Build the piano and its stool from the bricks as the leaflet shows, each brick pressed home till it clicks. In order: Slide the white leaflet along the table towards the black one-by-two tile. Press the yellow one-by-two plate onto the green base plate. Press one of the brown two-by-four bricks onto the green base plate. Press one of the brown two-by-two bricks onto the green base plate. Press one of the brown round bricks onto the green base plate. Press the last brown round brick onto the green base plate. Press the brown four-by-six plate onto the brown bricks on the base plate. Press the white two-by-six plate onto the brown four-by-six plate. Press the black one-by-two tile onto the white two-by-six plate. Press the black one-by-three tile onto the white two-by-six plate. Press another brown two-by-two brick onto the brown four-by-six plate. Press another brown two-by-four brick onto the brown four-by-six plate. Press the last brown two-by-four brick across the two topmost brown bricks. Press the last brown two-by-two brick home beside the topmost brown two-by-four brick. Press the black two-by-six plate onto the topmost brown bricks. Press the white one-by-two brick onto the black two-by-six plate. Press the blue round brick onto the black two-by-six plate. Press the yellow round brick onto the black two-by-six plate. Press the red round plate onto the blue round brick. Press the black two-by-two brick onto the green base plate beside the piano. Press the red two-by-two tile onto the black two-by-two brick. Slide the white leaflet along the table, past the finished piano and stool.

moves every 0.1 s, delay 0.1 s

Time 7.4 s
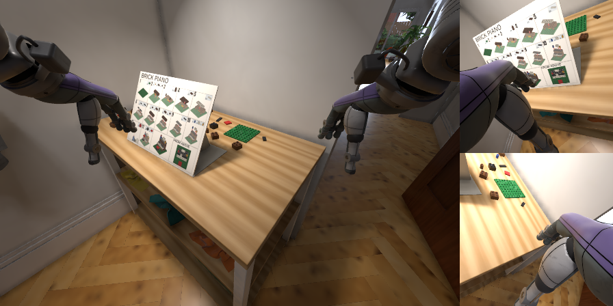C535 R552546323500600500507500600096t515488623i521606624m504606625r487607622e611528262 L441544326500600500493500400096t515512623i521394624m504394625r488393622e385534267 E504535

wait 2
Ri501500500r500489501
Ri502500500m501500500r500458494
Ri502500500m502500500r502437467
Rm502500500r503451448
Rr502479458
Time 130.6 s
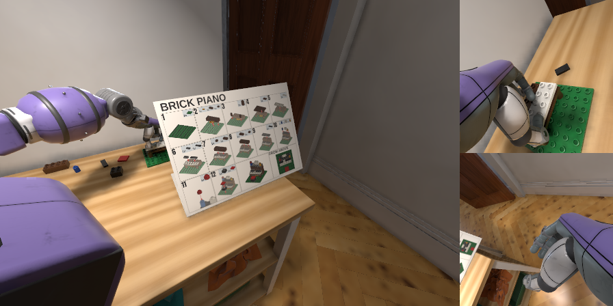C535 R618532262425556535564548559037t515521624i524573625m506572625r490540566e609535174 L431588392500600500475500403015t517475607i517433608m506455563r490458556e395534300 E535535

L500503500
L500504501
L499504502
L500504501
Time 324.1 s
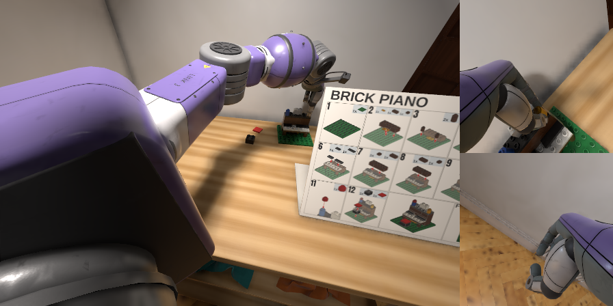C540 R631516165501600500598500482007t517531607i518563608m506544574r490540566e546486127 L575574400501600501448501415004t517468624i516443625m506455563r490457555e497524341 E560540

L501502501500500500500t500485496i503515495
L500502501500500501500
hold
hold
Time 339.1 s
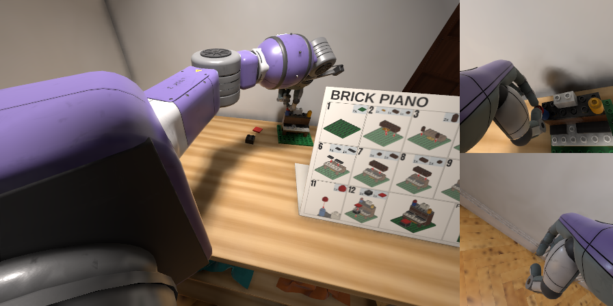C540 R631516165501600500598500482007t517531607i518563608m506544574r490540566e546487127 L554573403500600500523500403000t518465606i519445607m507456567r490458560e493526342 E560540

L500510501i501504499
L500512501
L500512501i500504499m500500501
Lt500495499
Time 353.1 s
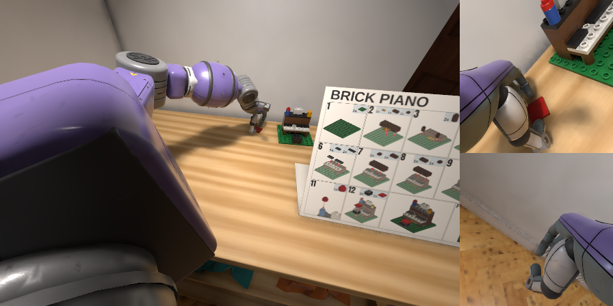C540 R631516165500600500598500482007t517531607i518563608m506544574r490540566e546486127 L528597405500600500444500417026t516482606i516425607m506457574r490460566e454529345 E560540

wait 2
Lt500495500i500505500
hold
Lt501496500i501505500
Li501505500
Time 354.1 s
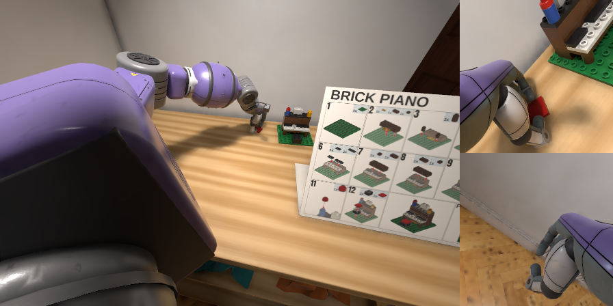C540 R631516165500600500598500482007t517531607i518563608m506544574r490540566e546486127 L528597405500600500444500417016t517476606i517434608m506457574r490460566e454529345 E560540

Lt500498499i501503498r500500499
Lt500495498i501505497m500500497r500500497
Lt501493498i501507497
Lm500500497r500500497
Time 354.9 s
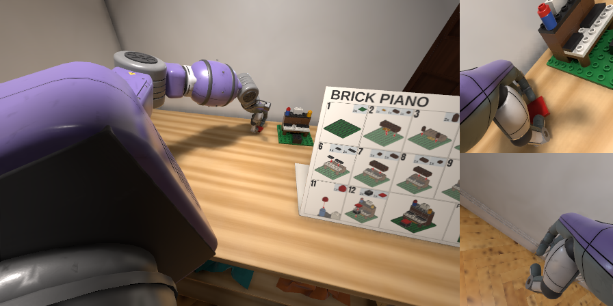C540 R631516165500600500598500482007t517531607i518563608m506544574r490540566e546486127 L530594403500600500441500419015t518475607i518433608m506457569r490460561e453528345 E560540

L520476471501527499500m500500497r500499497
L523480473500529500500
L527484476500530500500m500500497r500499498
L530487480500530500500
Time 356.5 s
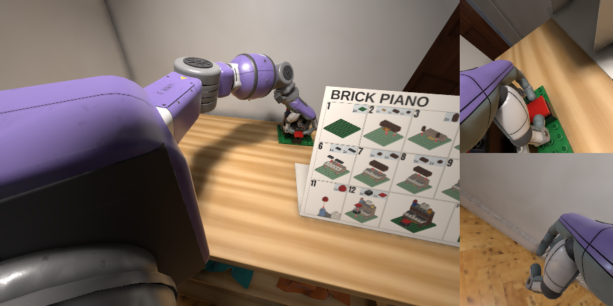C540 R631516165500600500598500482007t517531607i518563608m506544574r490540566e546486127 L562588383500600500401500515015t518475607i518433608m506456563r489457556e482531345 E560540

hold
L498500500
L497501499
hold
L500501500
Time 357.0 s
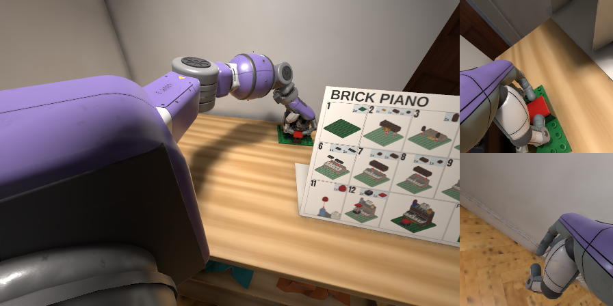C540 R631516165500600500598500482007t517531607i518563608m506544574r490540566e546486127 L561588383500600500401500515015t518475607i518433608m506456563r489457556e481531345 E560540

L501501501
hold
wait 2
L500501500
L501501500
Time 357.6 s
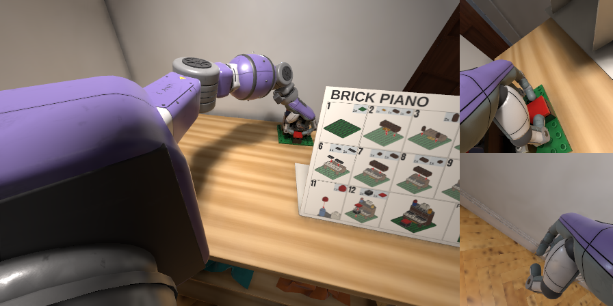C540 R631516165500600500598500482007t517531607i518563608m506544574r490540566e546486127 L562589383500600500401500515015t518475607i518433608m506456563r489457556e481531345 E560540

L502502500
L502503500
L501503500
L501504500
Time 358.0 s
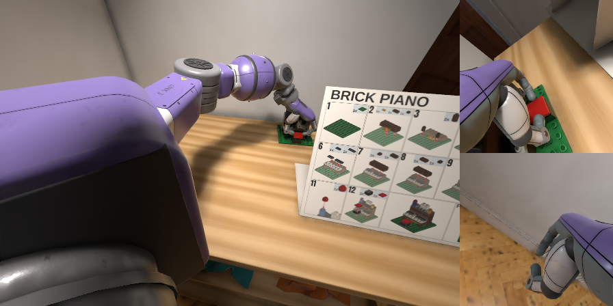C540 R631516165500600500598500482007t517531607i518563608m506544574r490540566e546486127 L562590383500600500401500515015t518475607i518433608m506456563r489457556e482531345 E560540

L500504500
L500505500
L500507500
L500508500
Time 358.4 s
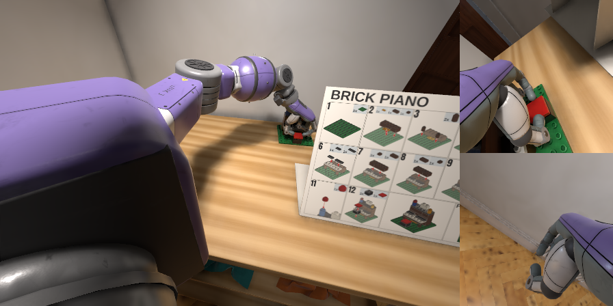C540 R631516165501600500598500482007t517531607i518563608m506544574r490540566e546486127 L563590384500600500401500515015t518475607i518433608m506456563r489457556e483532345 E560540

L500508500
L500509500
hold
hold
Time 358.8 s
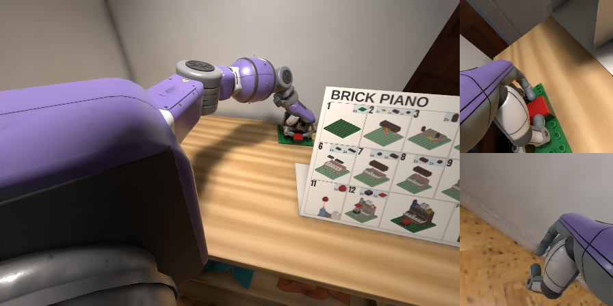C540 R631516165501600500598500482007t517531607i518563608m506544574r490540566e546486127 L563591384501600500401501515016t518475607i518433608m506456563r489457556e483532345 E560540

L500501500
hold
hold
hold
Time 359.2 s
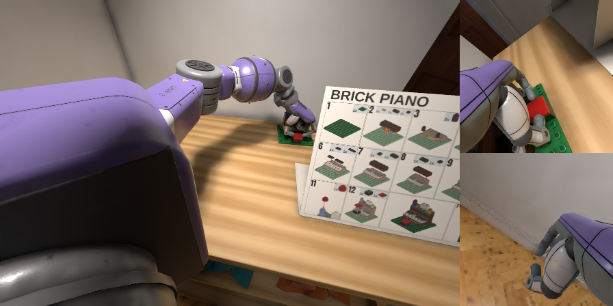C540 R631516165500600500598500482007t517531607i518563608m506544574r490540566e546486127 L563591383500600500401500515016t518475607i518433608m506456563r489457556e483532345 E560540

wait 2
L500500500501500500500t500496498i500505498
Lt500499500i500501500
L500499500t500501500i500499500
L500498500t500502500i500498500
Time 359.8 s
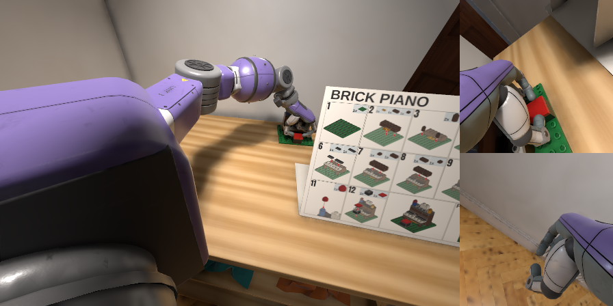C540 R631516165500600500598500482007t517531607i518563608m506544574r490540566e546486127 L563591383500600501401500515016t518475607i518433608m506456563r489457556e482532345 E560540

L500497500t500503500i500497500
L500494500t499502500i499496500m500501504r500501504
L500485500m500501507r501501505
L500479500m500501507r501501505
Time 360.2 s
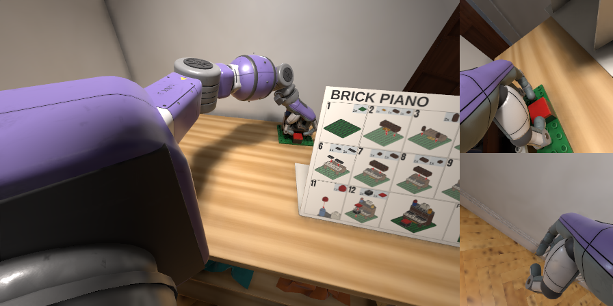C540 R631516165500600500598500482007t517531607i518563608m506544574r490540566e546486127 L562589383500600501401500515020t517478607i517429608m506456565r489458558e482531345 E560540

L500485500m500500506r500501505
L500495500t500499499m500500504r500501505
hold
Lm500500502
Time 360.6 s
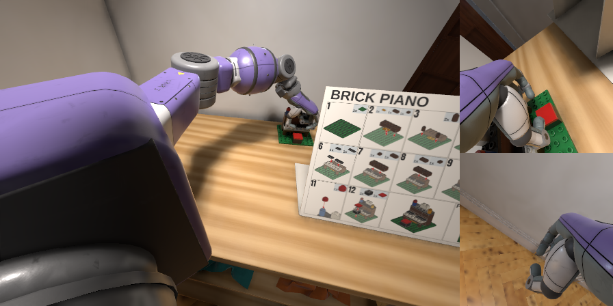C540 R631516165500600500598500482007t517531607i518563608m506544574r490540566e546486127 L563583383500600501401500515020t517478607i517428608m506457573r490459565e481529345 E560540

hold
Lt500502504i499497506m500500505
Lt501511513i500486514m499495522
Lt500523517i503474516m498472543
Lt499530512i506474509m499448543
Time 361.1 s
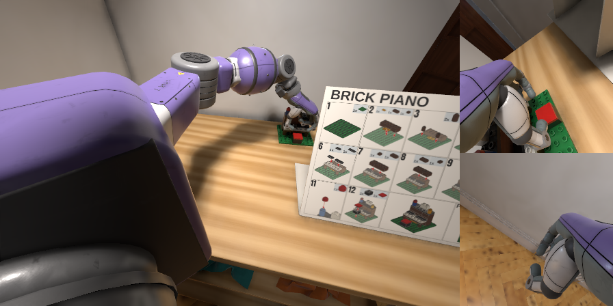C540 R631516165500600500598500482007t517531607i518563608m506544574r490540566e546486127 L563584383500600501401500515032t518484616i516418620m506455590r490459565e481529345 E560540

Lt500522504i506483501m500446525r500500501
Lt498510499i504493499m502467506
Lt498504499m502484500
Li501499500
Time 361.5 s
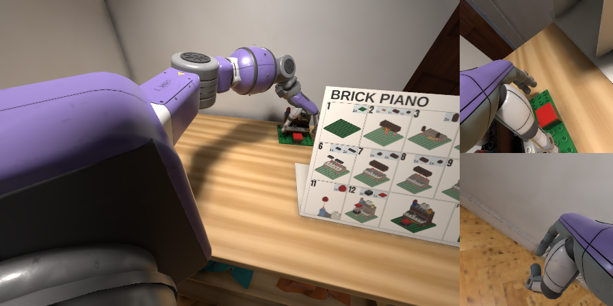C540 R631516165500600500598500482007t517531607i518563608m506544574r490540566e546486127 L563584383500600501401500515096t516510624i523395624m505399625r490460566e481529345 E560540

hold
L500498499t500498501i500506501m500503500
L501488497498498501500t500492501i500511501m500510500
L500477493496494503500t500489501i500512500m500512500
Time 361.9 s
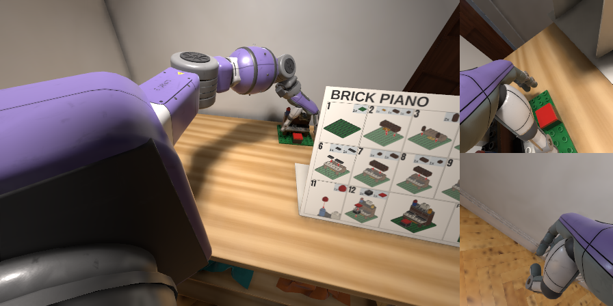C540 R631516165500600500598500482007t517531607i518563608m506544574r490540566e546486127 L562583383500600500401500515096t515511623i523399625m507396625r490459566e481528345 E560540

L495469487493485505500t500487501i500511500m500512500
L489465484489477506500i500512500m500512500
L487467483486473506500i500513500m500512500
L487472483484472506500t500497498i500512500m500512500
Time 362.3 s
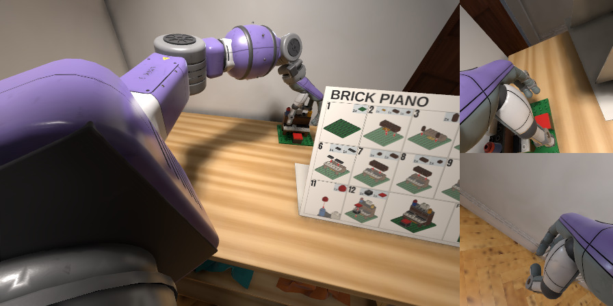C540 R631516165500600500598500482007t517531607i518563608m506544574r490540566e546486127 L559569377494599487401493489067t515496626i523415625m506413625r490459566e476521345 E560540

L487476484484472505500t500492499i500505500m500511500
L487476485484472503500t500490500i500505500m500505500
L487477485483472501500t500488500m500504500
L488477485483472500500t500498500r500500499
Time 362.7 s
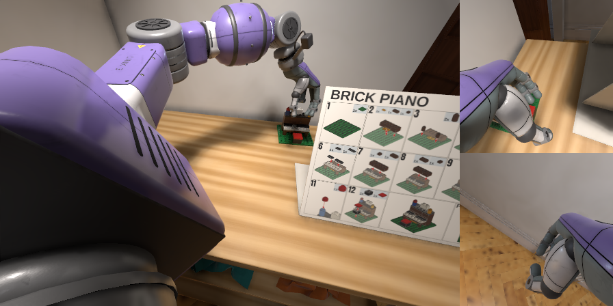C540 R631516165500600500598500482007t517531607i518563608m506544574r490540566e546486127 L554558369500593462414481453049t515488625i523424625m506424625r490459566e467516345 E560540

L487478485483472499500t500495499i500504499m500505499r500500498
L487478486484472497500t500497500i501500500m500501500r500501500
L485477484484472495500i500501500m500501500
L485477483485473494500t500492499i500502500m500502499r500500499
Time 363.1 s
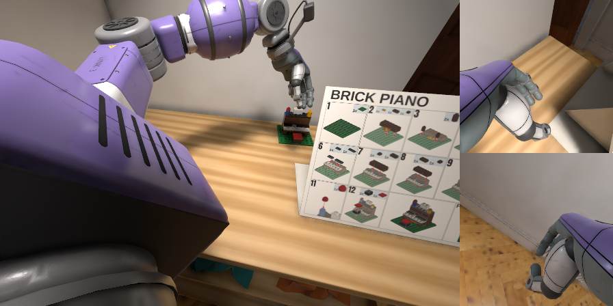C540 R631516165500600500598500482007t517531607i518563608m506544574r490540566e546486127 L549548362523580445439468427040t515482624i524427625m506427625r490460566e455515344 E560540

L485476482486473493500t500499500i500499500m500498500r500499500
L484474480486472492500
L484474478488475492500r500500501
L486475478490479493500
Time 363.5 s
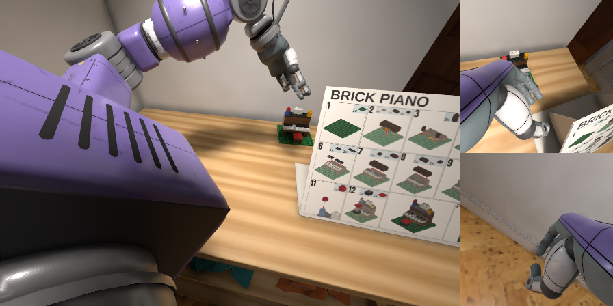C540 R631516165500600500598500482007t517531607i518563608m506544574r490540566e546486127 L543536353555565446468457416039t515480624i524426625m506426625r490459566e441521341 E560540

L493484481493486495500
L501494486496493497500
L503499492
L502500497
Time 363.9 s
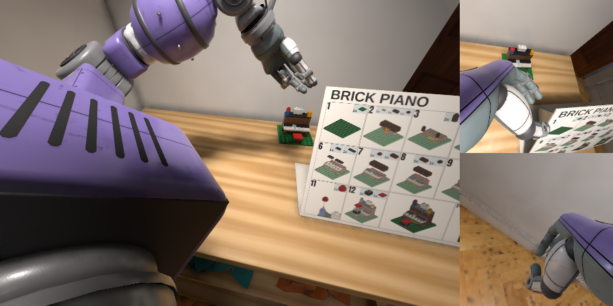C540 R631516165500600500598500482007t517531607i518563608m506544574r490540566e546486127 L541530346568556453480452415040t515480624i524426625m506425625r490460566e436525339 E560540

hold
hold
hold
L509508495
L518515490
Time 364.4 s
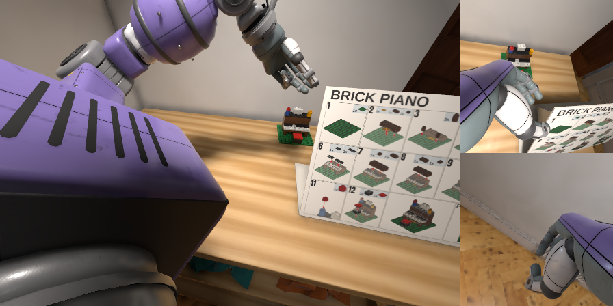C540 R631516165500600500598500482007t517531607i518563608m506544574r490540566e546486127 L542530346568556452480452415040t515480624i524426625m506425625r490460566e436525339 E560540

L522518487501500501500
L522518486
L518515487e512497505
L513512491e511498503
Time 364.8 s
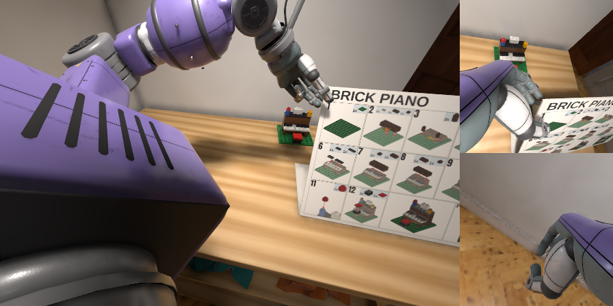C540 R631516165500600500598500482007t517531607i518563608m506544574r490540566e546486127 L550537340567557453480452414040t515480624i524426625m506425625r490460566e441521341 E560540

L508507495
hold
hold
hold
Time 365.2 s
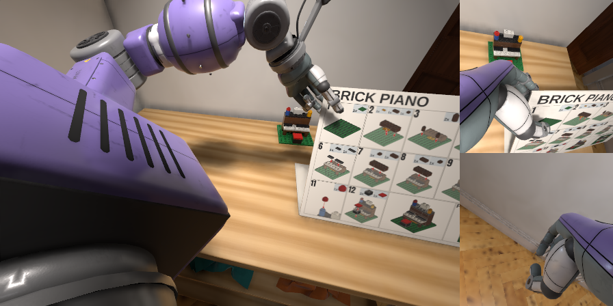C540 R631516165500600500598500482007t517531607i518563608m506544574r490540566e546486127 L554540338567557453480452414040t515480624i524426625m506425625r490460566e444520342 E560540

hold
Lt500497500i500502500m500503500
Lt500495500i500504500m500505500
Lt500495500i500504500m500505500
Lt500496500i500504500m500505500
Lt500496500i500504500m500505500
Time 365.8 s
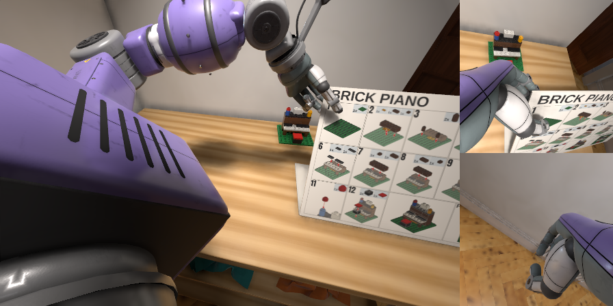C540 R631516165500600500598500482007t517531607i518563608m506544574r490540566e546486127 L554540338567557453480452414030t515476624i524430625m506430625r490460566e444520342 E560540

Lt500496500i500504500m500505500
Lt500496500i500504500m500505500
Lt500496500i500504500m500505500
Lt500496500i500504500m500505500
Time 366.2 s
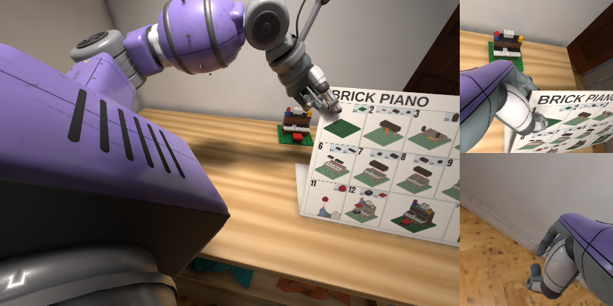C540 R631516165500600500598500482007t517531607i518563608m506544574r490540566e546486127 L554540338567557453480452414021t515472624i524434625m506436625r490460566e444520342 E560540

Lt500496500i500504500m500505500
Lt500496500i500504500m500505500
Lt500496500i500505500m500505500
Lt499496500i500505500m500505500
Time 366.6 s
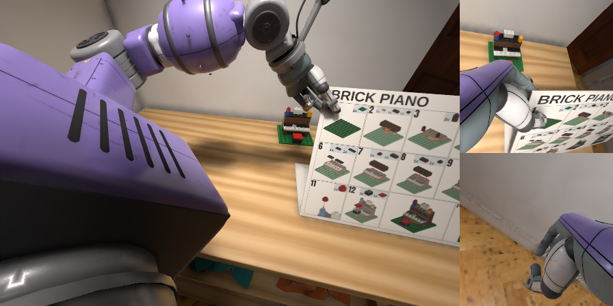C540 R631516165500600500598500482007t517531607i518563608m506544574r490540566e546486127 L554540338567557453480452414010t516466624i524440625m506443625r490460566e444520342 E560540

Lt499496500i500505500m500505500
Lt500495500i500505500m500504500
Lt500495500i500505500m500501500
Lt500497499i499501500m500502499
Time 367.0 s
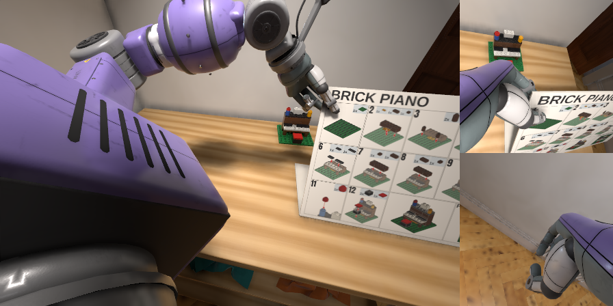C540 R631516165500600500598500482007t517531607i518563608m506544574r490540566e546486127 L554540338567557453480452414001t515463625i524446626m507447626r490460566e444520342 E560540

Lt501492497i499502498m499505497r500500498
L500501500t501487495i498505497m499508496r500500497
Lt502486495m499508496r500500497
Li499505498m499508496r500500497
Lr500500497
